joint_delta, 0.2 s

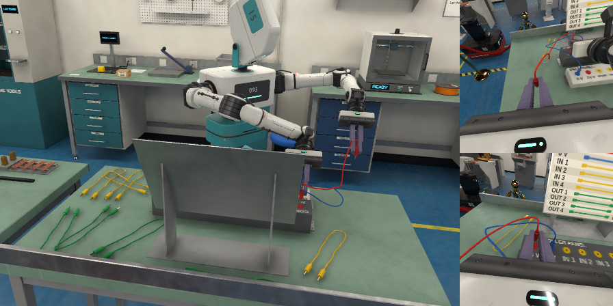R joints 97 10 -117 81 -135 99 122, 644 -203 132, 61 -66 -43, -74 -68 -1, 13. L joints 101 49 -101 95 -80 35 -3, 626 109 198, 53 -59 -61, -74 -67 1, 12. Torso joints 355. Base. Camera 1349 -1070 725, -72 57 -39, 61 79 3

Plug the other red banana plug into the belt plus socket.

R496500499498498497502488 L500500500500500500500488 B500500500
